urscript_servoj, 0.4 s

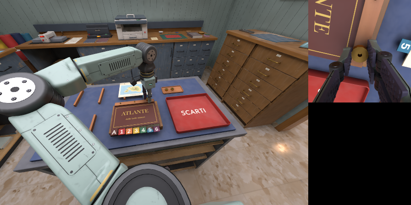R joints -53 114 82 109 65 89 -162, 671 -50 953, 0 0 -100, 97 25 0, 24. Torso joints 618. Base. Camera 236 -13 1350, 70 -11 -71, -16 -99 0
servoj([-0.9182, 1.9870, 1.4288, 1.9005, 1.1296, 1.5604, -2.8307])
rq_move(205)
set_torso([0.618])
set_base([0.000, 0.000, 0.0000])

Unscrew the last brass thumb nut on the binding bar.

servoj([-0.9181, 1.9860, 1.4282, 1.9004, 1.1303, 1.5613, -2.8228])
rq_move(172)
